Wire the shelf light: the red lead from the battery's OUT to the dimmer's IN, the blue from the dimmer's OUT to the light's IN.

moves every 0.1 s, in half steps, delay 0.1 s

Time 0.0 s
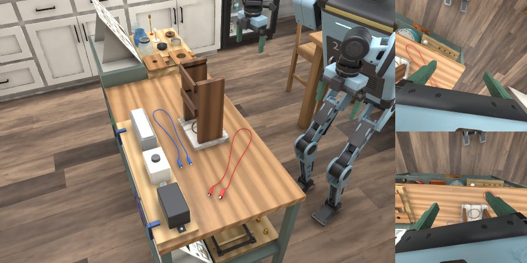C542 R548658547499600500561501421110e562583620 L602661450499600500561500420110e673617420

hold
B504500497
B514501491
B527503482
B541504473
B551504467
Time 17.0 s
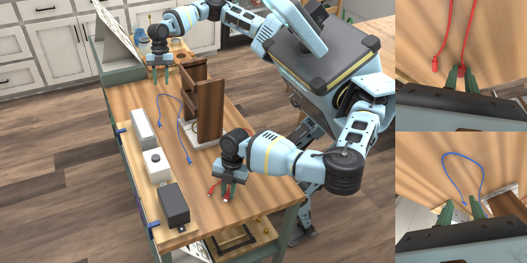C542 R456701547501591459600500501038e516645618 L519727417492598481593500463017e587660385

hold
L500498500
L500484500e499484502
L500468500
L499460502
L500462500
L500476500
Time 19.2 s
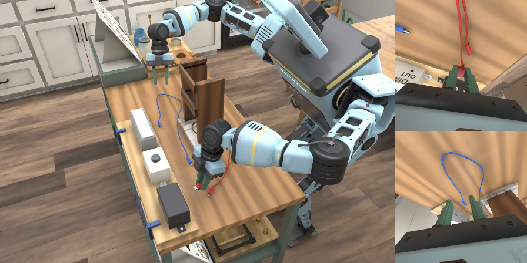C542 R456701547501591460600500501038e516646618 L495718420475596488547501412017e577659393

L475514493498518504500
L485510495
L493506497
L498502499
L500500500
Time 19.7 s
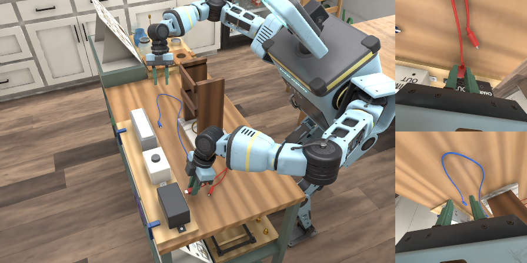C542 R456701547501591459600500501038e516646618 L490721418472596489537500407017e576660394

hold
hold
L494498489e496494503
L488494479501500498500e496494505
L486496482e492494507
L490500493e496500505
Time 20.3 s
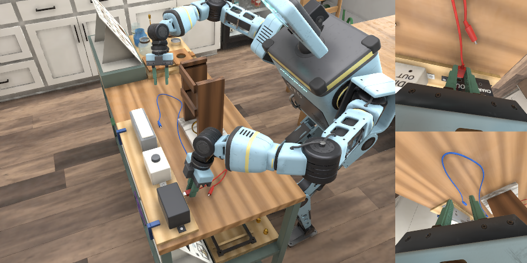C542 R456701547501591459600500501038e516646618 L487720415473596490537501407017e575659395

L491500496
L489500495497500501500
L485498495
L483500494498500504500
L480500491
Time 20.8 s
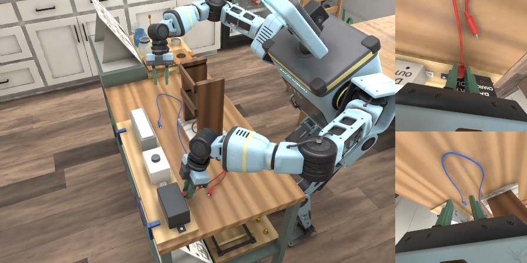C542 R456701547501591459600500501038e516646618 L485720414473596489537500407017e573660396

L478500490
L480500491
L486500493497500505500
hold
hold
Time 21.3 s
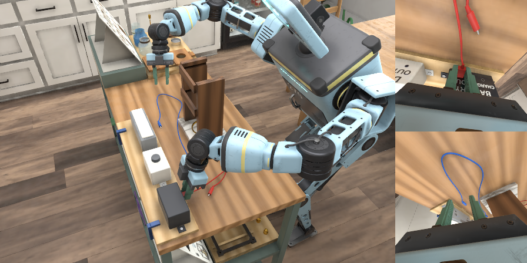C542 R456701547501591459600500501038e516646618 L484720414473596489537499407017e572660397

L493500497
L500500500
L502498501500500504500
hold
hold
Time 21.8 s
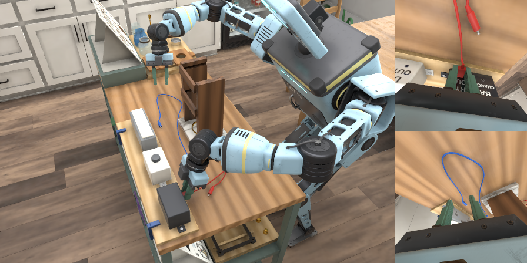C542 R456701547501591459600500501038e516646618 L484720414471595489537500407017e573660396

L501498503500500500514
hold
hold
L501500498
L501500498
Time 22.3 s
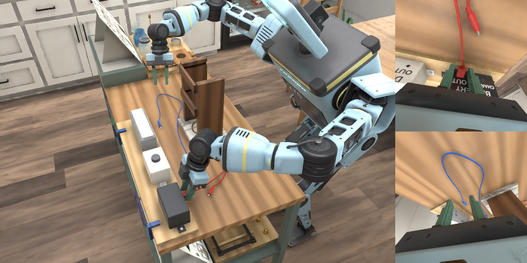C542 R456701547501591459600500501038e516646618 L484720414471595488537500407031e573660396

L504490502
L509478504500498500500
L519464507501490498500
L525458507504478497503
L532458513504468497500
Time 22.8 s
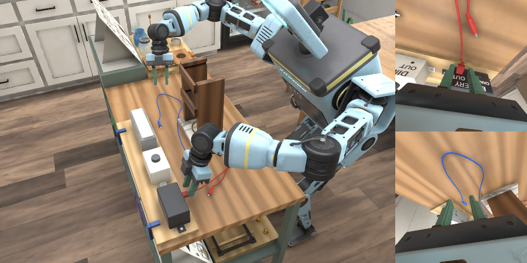C542 R456701547501591459600500501038e516646618 L489712415474596487547501412034e575656395

L536464517504464495500
L542474520504462495500
L545488521504460497503
L547506522502460496500
L543520520502460496500
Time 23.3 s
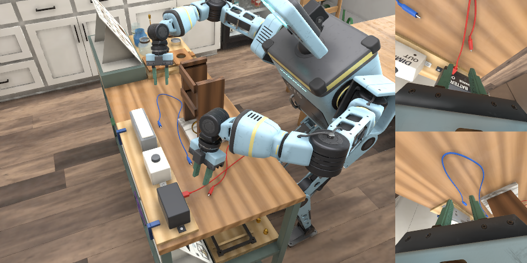C542 R456701547501591459600500501038e516646618 L501709421482597482575501434037e578652393

L536534517502460496500e500502500
L526540510501462498500
L514536507501468498500
L507528503499472497500
L502514501
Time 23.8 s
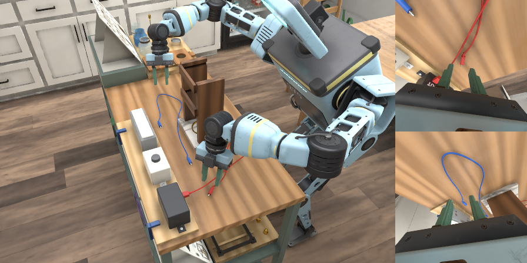C542 R456701547501591459600500501038e516646618 L505717423490597478591500459037e576654394

L500506500500494500500
hold
hold
hold
L508510497500500500484
L514522493
